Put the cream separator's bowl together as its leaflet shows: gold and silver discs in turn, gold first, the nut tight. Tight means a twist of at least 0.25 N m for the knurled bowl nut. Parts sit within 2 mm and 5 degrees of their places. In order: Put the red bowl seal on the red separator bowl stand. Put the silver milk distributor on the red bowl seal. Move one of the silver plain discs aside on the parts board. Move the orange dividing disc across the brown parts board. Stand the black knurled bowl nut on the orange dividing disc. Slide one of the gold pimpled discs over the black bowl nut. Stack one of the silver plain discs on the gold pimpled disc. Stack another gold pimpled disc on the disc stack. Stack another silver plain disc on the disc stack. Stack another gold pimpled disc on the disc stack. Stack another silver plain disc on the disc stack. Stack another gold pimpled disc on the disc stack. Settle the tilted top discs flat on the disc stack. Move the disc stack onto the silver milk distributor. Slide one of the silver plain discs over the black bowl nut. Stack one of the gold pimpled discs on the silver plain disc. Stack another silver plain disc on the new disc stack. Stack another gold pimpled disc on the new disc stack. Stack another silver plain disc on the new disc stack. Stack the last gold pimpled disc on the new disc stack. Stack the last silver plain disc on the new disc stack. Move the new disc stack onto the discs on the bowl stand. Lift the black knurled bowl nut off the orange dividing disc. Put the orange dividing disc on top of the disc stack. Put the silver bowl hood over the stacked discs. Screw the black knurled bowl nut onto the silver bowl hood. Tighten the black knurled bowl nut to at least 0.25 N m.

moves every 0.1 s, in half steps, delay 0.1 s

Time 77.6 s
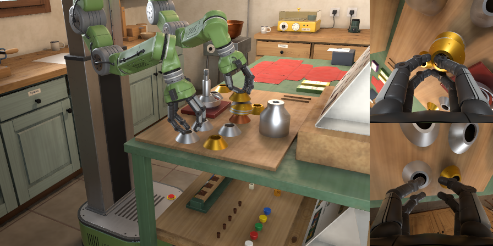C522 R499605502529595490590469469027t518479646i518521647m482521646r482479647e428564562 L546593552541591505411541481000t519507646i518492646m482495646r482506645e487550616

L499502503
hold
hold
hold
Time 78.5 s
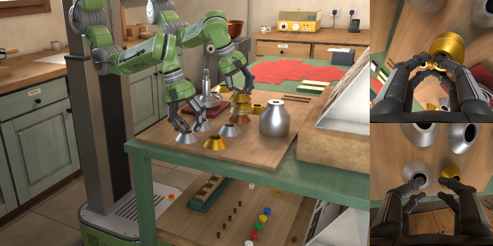C522 R499605502529595490590469469027t518479646i518521647m482521646r482479647e428564562 L546593551541591504411541481001t519508646i518491646m482493646r482507646e487551617

Lt500503500i500498500m500498500r500502500
Lt500506500i500496500m500495500r500505500
L498498501t500514500i500489499m500489500r500511500
L498496501t500517501i500488500m500488501r500511501
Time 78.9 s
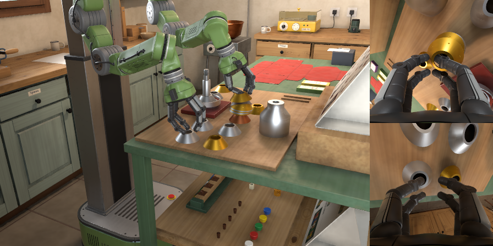C522 R499605502529595490590469469027t518479646i518521647m482521646r482479647e428564562 L547593551541591504411541481006t518510645i518487647m482490646r482510646e487551617

L498492501t500516501i500492500
L499476503t500505501i500498501
L499460503t500498500m500498500r500502500
L499452503t500496500i500501500
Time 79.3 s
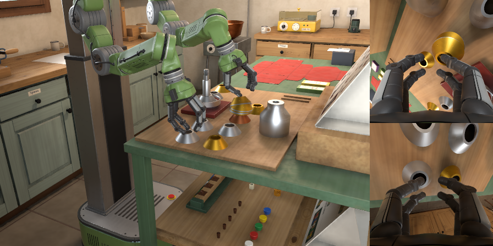C522 R499605502529595490590469469027t518479646i518521647m482521646r482479647e428564562 L546590551541591504411541481031t518525647i518478647m482480647r482520647e487550616

L499456503t500497500
L499472503t500498500
hold
hold
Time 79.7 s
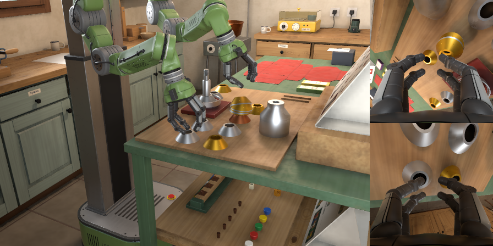C522 R499605502529595490590469469027t518479646i518521647m482521646r482479647e428564562 L546583551541591504411541481026t518521646i518479647m482479647r482521646e487547615

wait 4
L501500502
hold
hold
hold
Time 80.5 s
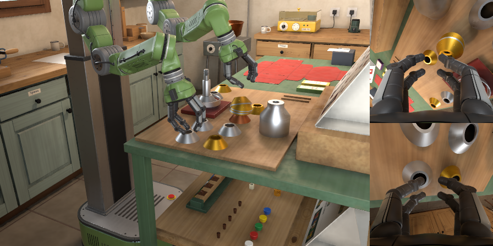C522 R499605502529595490590469469027t518479646i518521647m482521646r482479647e428564562 L547583551541591504411541481026t518521646i518479647m482479647r482521646e488547615

L498500504497502502500t500506500i500494500m500494500r500506500
L496502505493504504500t500511500i500488500m500488500r500512500
L496504505487504510500t500516500i500484500m500484500r500516500
L495506503483506515500t500517500i500482500m500482500r500518500
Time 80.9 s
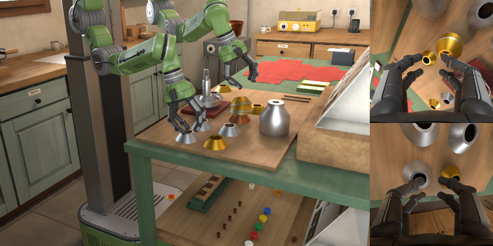C522 R499605502529595490590469469027t518479646i518521647m482521646r482479647e428564562 L546584551539592501410538481041t518529647i518472647m482472647r482528647e487548616

L495510503480508517500t500518500i500481500m500481500r500519500
L493510504480508517500t500513500r500515500
L494510506478508518500r500509500
L493510504478508518500
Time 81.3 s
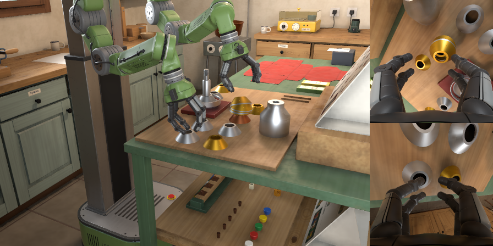C522 R499605502529595490590469469027t518479646i518521647m482521646r482479647e428564562 L545586551527595487405525482080t518548647i518452647m482452647r482548647e489550621

L495512503478508518500
L495514503478508518500i500499500
L494516501477508516500m500499500
L496518500479508515500
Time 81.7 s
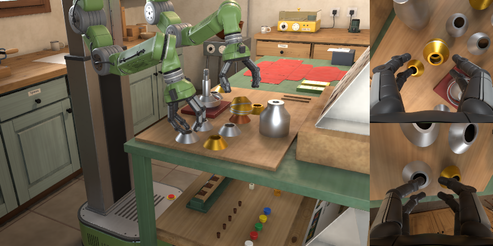C522 R499605502529595490590469469027t518479646i518521647m482521646r482479647e428564562 L544589551513595471402509485083t518550647i518451647m482451647r482550647e490554626

L496518498484506512500
L498518497489504509500
L497518495493502504500
L498518497
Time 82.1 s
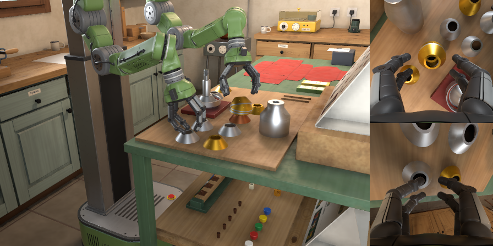C522 R499605502529595490590469469027t518479646i518521647m482521646r482479647e428564562 L543593550505592461401500488083t518550647i518450647m482450647r482550647e491557629

L499510498
hold
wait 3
L500512496t500499500i500501500m500501500r500499500
L498526489t500495500i500507500m500507500r500493500
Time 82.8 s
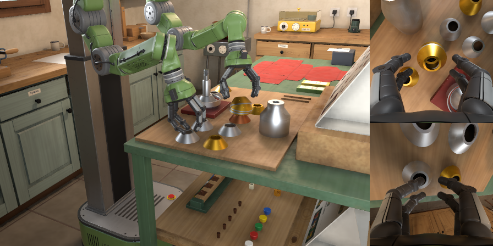C522 R499605502529595490590469469027t518479646i518521647m482521646r482479647e428564562 L543595549505592461401500488083t518550647i518450647m482450647r482550647e491557630

L499532487t500498500i500502500m500501500r500498500
L500528488t500497500i500504500m500504500r500496500
L502522492t500501500i500498500m500499500r500501500
L500516496
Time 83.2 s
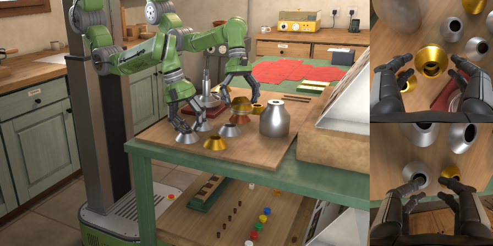C522 R499605502529595490590469469027t518479646i518521647m482521646r482479647e428564562 L543601546504592461401500488076t518547647i518454647m482453647r482546647e491558629

L499508498
Lr500501500
hold
hold
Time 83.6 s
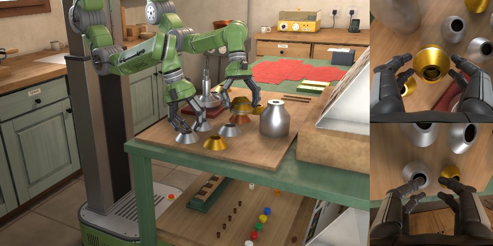C522 R499605502529595490590469469027t518479646i518521647m482521646r482479647e428564562 L543603545505592461401500488079t518547647i518453647m482453647r482547647e491558628

Lt500495500i500505500m500504500r500495500
hold
Lm500504500
Lt500495500i500505500m500505500r500495500
Lt500499500i500502500m500502500r500498500
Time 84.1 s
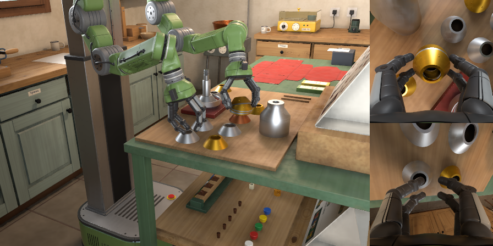C522 R499605502529595490590469469027t518479646i518521647m482521646r482479647e428564562 L543603545505592461401500488070t518543647i518457647m482457647r482542647e491559628

Lt500496500i500506500m500505500r500494500
Li500506499m500505499
Lt500496499m500506499r500494499
Lt500496499i500505499m500505499r500494499
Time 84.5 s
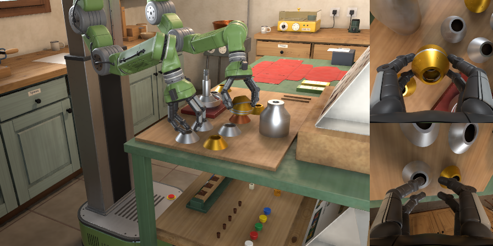C522 R499605502529595490590469469027t518479646i518521647m482521646r482479647e428564562 L543603545505592461401500488062t518539647i518462646m482461647r482539647e491559628

Lt500497500i500503500m500503500r500496499
Lt500499500i500501500m500501500r500498500
Lr500499500
hold
Li500500501m500500501r500499500
Lt500500501
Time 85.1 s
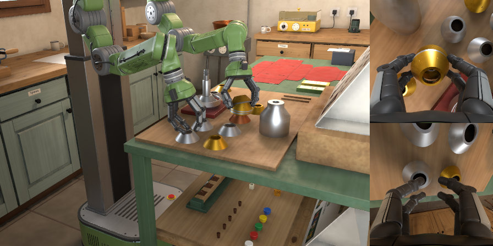C522 R499605502529595490590469469027t518479646i518521647m482521646r482479647e428564562 L543603545505592461401500488060t519538646i518462646m482462646r482538646e491559628

L499494503
L499490503503500501500m500501499r500499500
L498488501506500501500i500500499m500500499
L499488498510500501500t500500499r500499500
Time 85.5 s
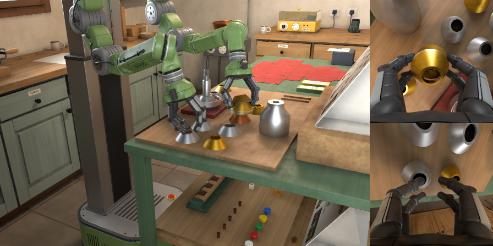C522 R499605502529595490590469469027t518479646i518521647m482521646r482479647e428564562 L543602546505592461401500488061t519539647i518462647m482461647r482538647e491558628

L501488497515500502500r500501500
L501488494521500503500r500501500
L500488493525500503500
L500490493525500503500
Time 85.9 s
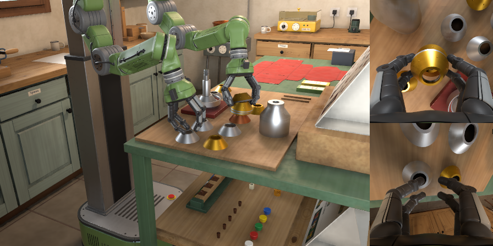C522 R499605502529595490590469469027t518479646i518521647m482521646r482479647e428564562 L543600545503596471401500488061t519539646i518461646m482461646r482538647e494554623

L499490494525500503500i500501500m500501500r500499500
L500490496525500503500i500500501m500500501r500501500
L500490496523500502500r500501500
L501492497520500502500i500499500r500501500
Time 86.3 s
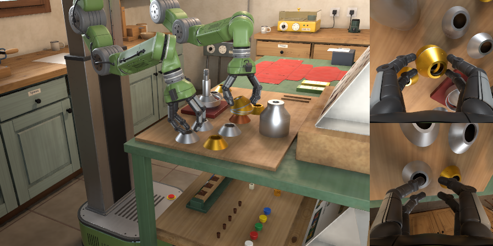C522 R499605502529595490590469469027t518479646i518521647m482521646r482479647e428564562 L543599544501599489401500488061t519539646i518462646m482461646r482539647e498546613

L500496500514500500500
L500496500507500500500m500500499
L498498501503500501500r500499500
hold
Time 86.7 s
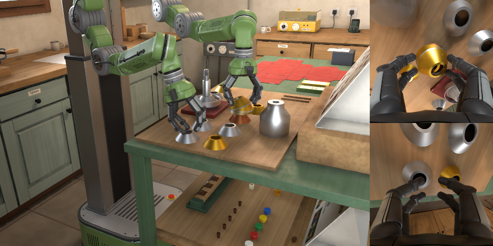C522 R499605502529595490590469469027t518479646i518521647m482521646r482479647e428564562 L543598543500600499401500488062t519539646i518461646m482461647r482540647e500541608

hold
hold
hold
L499488503t500506500i500495500m500495500r500506500
L499478503t500510500i500490500m500490500r500510500
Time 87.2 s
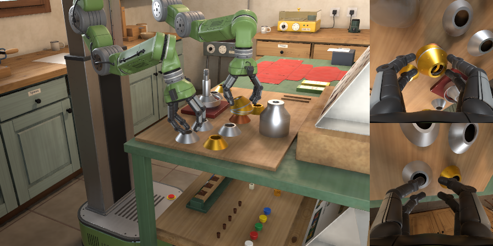C522 R499605502529595490590469469027t518479646i518521647m482521646r482479647e428564562 L543598543500600500401500488062t519539646i518461646m482461646r482539647e500541607

L498476504499494498500
L496478505499484494500
L493484504496468490500i500498500
L490492504493452485500
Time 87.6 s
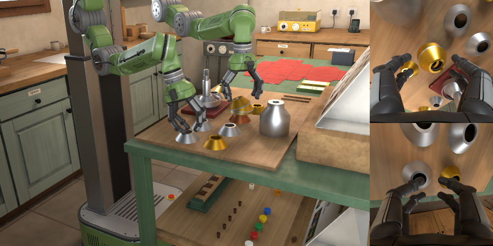C522 R499605502529595490590469469027t518479646i518521647m482521646r482479647e428564562 L543593543503600499402502481081t519548646i518451646m482452646r482548647e499540608

L487498506491440482500
L485502507487434480500
L487502506485430479500
L487504506480430479500
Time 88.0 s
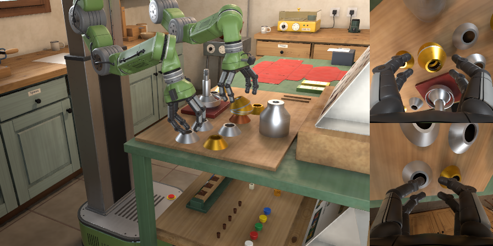C522 R499605502529595490590469469027t518479646i518521647m482521646r482479647e428564562 L541593544517598495420511441081t519548646i518451647m482451646r482549647e493546612

L487502506479436482500
L487504506481444484500
L492502505483456487500
L493502504488470491500
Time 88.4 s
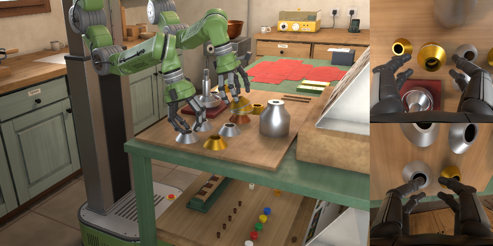C522 R499605502529595490590469469027t518479646i518521647m482521646r482479647e428564562 L539594545531595492454508412081t519548646i518451647m482451646r482549647e487553616

L498500504493484497500
hold
L499500503500500500500
hold
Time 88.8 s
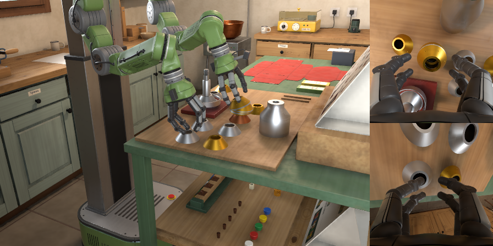C522 R499605502529595490590469469027t518479646i518521647m482521646r482479647e428564562 L539594545534594491464505407081t519548646i518451647m482451646r482549647e485555618

hold
hold
L504510500500502500500
L511524498499504498500
L513530499499506498500
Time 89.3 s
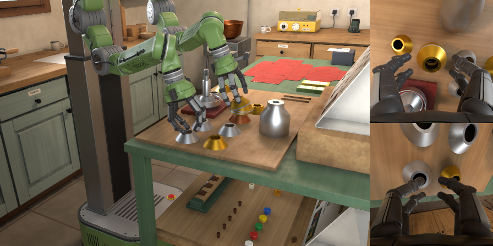C522 R499605502529595490590469469027t518479646i518521647m482521646r482479647e428564562 L540596544534594491463505407081t519548646i518451647m482451646r482549647e485555618

L512528500
L509522499
L506516501497502499500
hold
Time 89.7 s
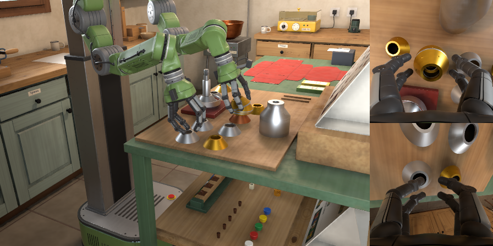C522 R499605502529595490590469469027t518479646i518521647m482521646r482479647e428564562 L542602544535593490460505408081t519548646i518451647m482451646r482549647e486556618

hold
L501498502500500500500
hold
hold
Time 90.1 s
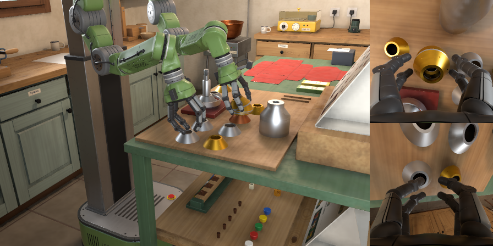C522 R499605502529595490590469469027t518479646i518521647m482521646r482479647e428564562 L542602544535593490460505409081t519548646i518451647m482451646r482549647e486557618

hold
Lt500496500i500503500m500504500r500497500
Lt500494500i500509500m500506500r500492500
Li500510500r500490500
Li500505500m500506500r500495500
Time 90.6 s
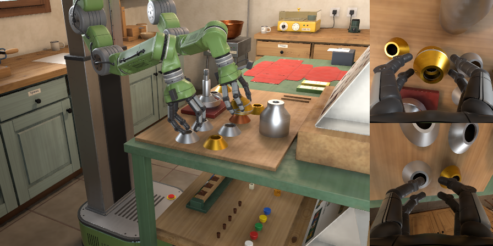C522 R499605502529595490590469469027t518479646i518521647m482521646r482479647e428564562 L542602544535593490460505409072t519544646i518456647m482455646r482544647e486557618

Lt500496500i500504500m500505500r500495500
Lt500496500m500505500r500501500
Lt500499500i500503500m500503500r500497500
Lt500496500i500508499m500508500r500491499
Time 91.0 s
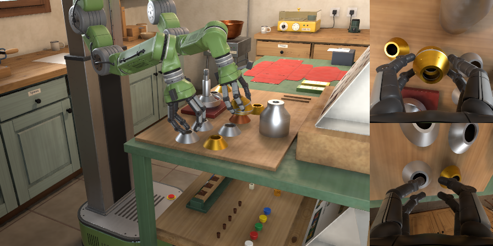C522 R499605502529595490590469469027t518479646i518521647m482521646r482479647e428564562 L542602544535593490460505409064t519540646i518460647m482458646r482542647e486557618

Li500508499m500509500r500489499
Li500508499
Lt500500501i500497500m500501500r500499500
Lt500501500i500495501
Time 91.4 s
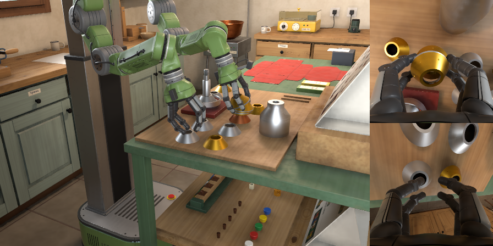C522 R499605502529595490590469469027t518479646i518521647m482521646r482479647e428564562 L542602544535593490460505409055t519537646i518466646m482462647r482538646e486557618

Li500495501
hold
Li500499500m500501500
Li500501500
L499498503
L499496503499500503500
L499494503501500506500
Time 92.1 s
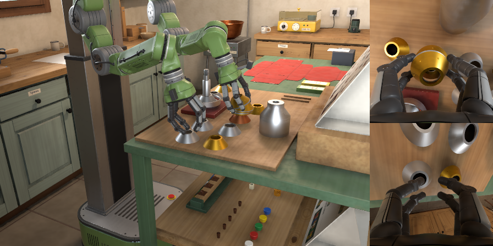C522 R499605502529595490590469469027t518479646i518521647m482521646r482479647e428564562 L542602544535593490460505409061t519538646i518462647m482461647r482539646e486557618

L501494502501500509500r500498501
L501494502501500509500
L501494502501500509500
L503492501502500511500m500502500r500498500
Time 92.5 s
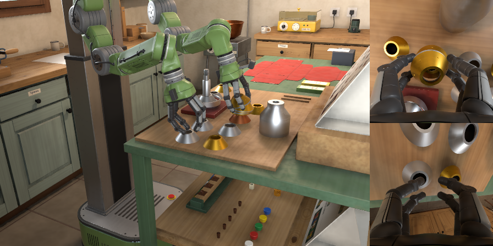C522 R499605502529595490590469469027t518479646i518521647m482521646r482479647e428564562 L542602544530595490460503409061t519538646i518462647m482461647r482539647e488555617

L503494501501500513500
L503494501501500513500r500498499
L503496501502500515500
L504496500502502515500
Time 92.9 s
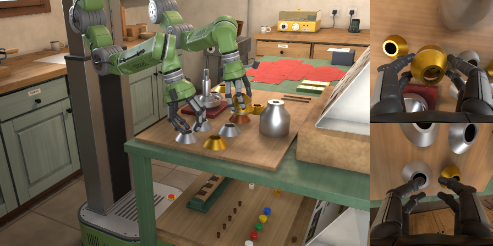C522 R499605502529595490590469469027t518479646i518521647m482521646r482479647e428564562 L543601543522597492459501409061t519538646i518462647m482462647r482538647e491553615

L504496500501502513500
L503498501501500513500
L503498501501500513500
L503496501502500511500
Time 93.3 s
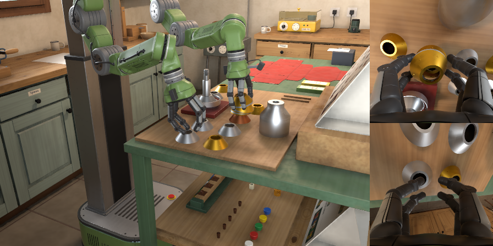C522 R499605502529595490590469469027t518479646i518521647m482521646r482479647e428564562 L543601543512599493459499409061t519538646i518462647m482462647r482537647e495549612

L503498501501500509500r500500499
L501500502501500509500r500501500
hold
L501498502500500504500
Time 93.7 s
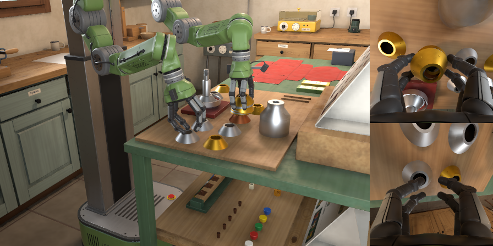C522 R499605502529595490590469469027t518479646i518521647m482521646r482479647e428564562 L544601543504600495459497409061t519538646i518462647m482462647r482537646e498547610

hold
hold
hold
hold
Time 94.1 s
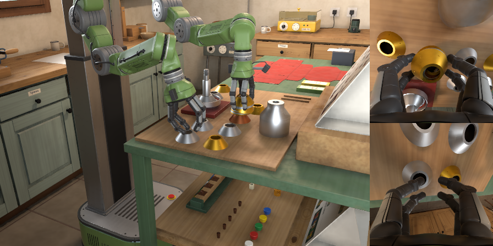C522 R499605502529595490590469469027t518479646i518521647m482521646r482479647e428564562 L544601543502600495459496409061t519539646i518462647m482462647r482538647e499546609

Lt500505500i500495500m500495500r500505500
Lt500510500i500489500m500488499r500511500
Lt500515500i500484500m500481499r500516500
Lt500515500i500484500m500483500r500516500
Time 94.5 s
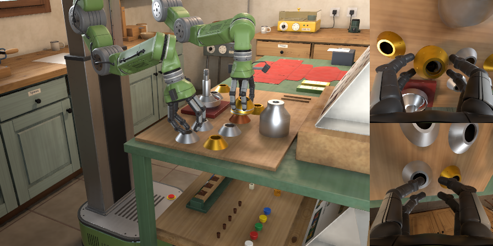C522 R499605502529595490590469469027t518479646i518521647m482521646r482479647e428564562 L544601543502600495459496409074t519545646i518455647m482456646r482545647e499546609

hold
Lm500496500r500505500
hold
hold
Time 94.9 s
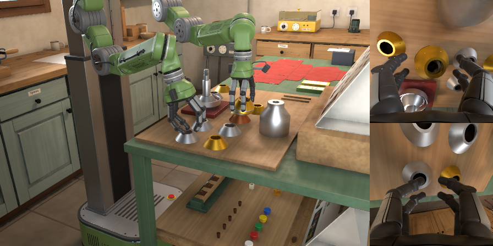C522 R499605502529595490590469469027t518479646i518521647m482521646r482479647e428564562 L544601543502600495459496409099t519558646i518442647m482442647r482558647e499546609

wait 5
L499500503
hold
hold
L499498503500494500500
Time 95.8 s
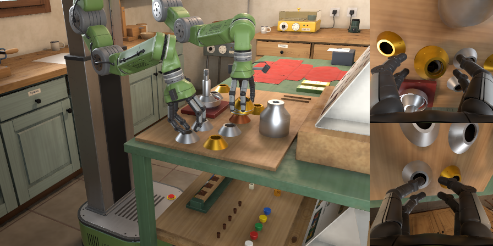C522 R499605502529595490590469469027t518479646i518521647m482521646r482479647e428564562 L544601543502600495459496409100t519558646i518442647m482442646r482558647e499546609

L498500504501482502500
L498500504502466503500
L496502505502450503500
L495502503502436503500
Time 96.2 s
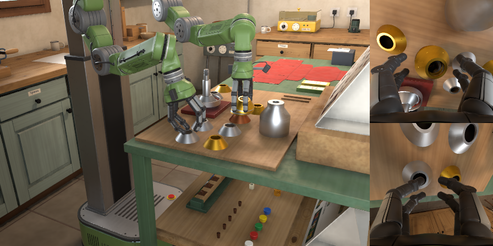C522 R499605502529595490590469469027t518479646i518521647m482521646r482479647e428564562 L544601543502600496475497403100t519558646i518442647m482442646r482558647e499546609

L495504503502428503500
L496506505504430502500
L496512505504440502500
L498516504502454503500
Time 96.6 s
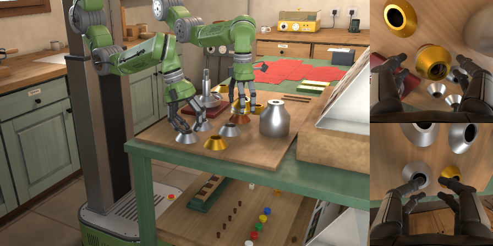C522 R499605502529595490590469469027t518479646i518521647m482521646r482479647e428564562 L543603543501600499523499403100t519558646i518442647m482442646r482558647e500546608

L498520504501468502500
L499526506500476500500
L498526504499480498500
L498520504499484498500
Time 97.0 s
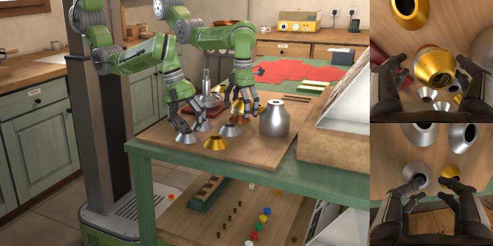C522 R499605502529595490590469469027t518479646i518521647m482521646r482479647e428564562 L543608544500600500545500411100t519558646i518442647m482442646r482558647e500547608

hold
hold
hold
L500498500500506500500t500491500i500504500m500506500r500496500
